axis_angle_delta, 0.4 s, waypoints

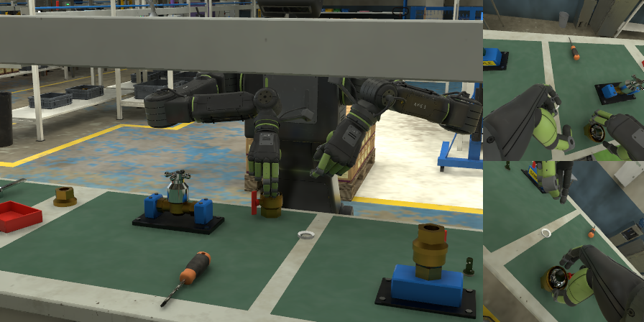R 440 41 951, -1 0 -100, 98 22 -1, 50, tips 15 14 124, 24 79 125, 6 79 125, -10 41 65, -22 40 58. L 505 157 1030, -26 -66 -71, -92 -5 38, 29, tips 16 -17 107, 16 -77 108, 6 -43 75, -10 -40 66, -22 -39 60. Base. Camera 1931 449 1410, -92 -30 -24, -31 95 0

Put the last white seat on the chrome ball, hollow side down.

right position: 1.9 -1.7 4.8; rotation: 0.98 -0.15 0.14 12.5; gripper: 5.0; thumb: 0.0 0.0 0.0; index: 0.0 0.0 0.0; middle: 0.0 0.0 0.0; ring: 0.0 0.0 0.0; little: 0.1 -0.1 0.2
left position: 3.4 0.2 -6.6; rotation: 0.94 -0.31 0.10 22.8; gripper: 2.9; thumb: 0.0 0.0 0.0; index: 0.0 -0.1 -0.1; middle: 0.0 0.0 0.0; ring: 0.0 0.0 0.0; little: 0.0 0.0 0.0
base: 0.0 0.0 0.0
